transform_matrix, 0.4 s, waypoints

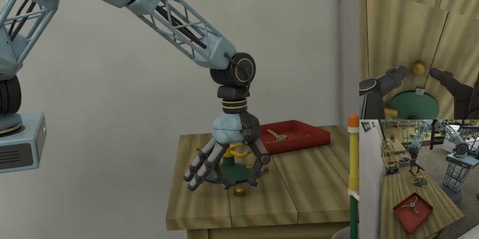R 655 -209 40, 1 1 -100, -100 8 0, 44, tips 0 -35 176, 30 122 160, 0 32 177, -30 124 157. Camera 308 -1335 466, 18 96 -22, 98 -20 -8
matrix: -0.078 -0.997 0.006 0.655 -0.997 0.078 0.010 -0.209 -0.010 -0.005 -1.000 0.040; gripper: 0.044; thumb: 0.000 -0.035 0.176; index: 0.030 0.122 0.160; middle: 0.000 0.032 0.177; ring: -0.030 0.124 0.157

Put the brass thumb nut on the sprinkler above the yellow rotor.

matrix: -0.079 -0.997 0.007 0.656 -0.997 0.079 0.009 -0.208 -0.010 -0.006 -1.000 0.023; gripper: 0.042; thumb: 0.000 -0.033 0.176; index: 0.030 0.126 0.157; middle: 0.000 0.032 0.178; ring: -0.030 0.126 0.157
